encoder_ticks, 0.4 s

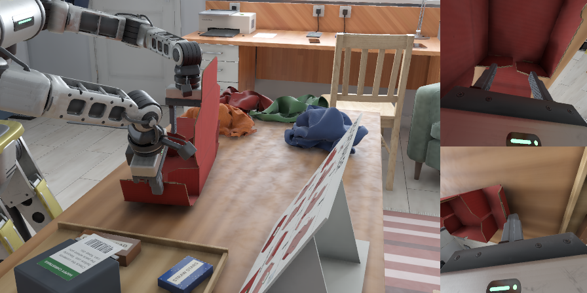R joints 84 60 -106 103 99 -53 44, 430 -212 77, 6 39 -92, -11 -91 -39, 0. L joints 72 34 -84 92 76 -87 -43, 465 143 84, -1 0 -100, -99 17 1, 68. Torso joints 417. Base. Camera 579 -1168 534, -2 93 -35, 100 2 1
3002,2728,847,3219,3177,1445,2546,0,2870,2437,1095,3089,2908,1058,1563,68,417,0,0,2048

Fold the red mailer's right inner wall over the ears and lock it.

3023,2651,872,3234,3159,1430,2653,25,2859,2428,1087,3065,2909,1064,1552,69,416,0,0,2048
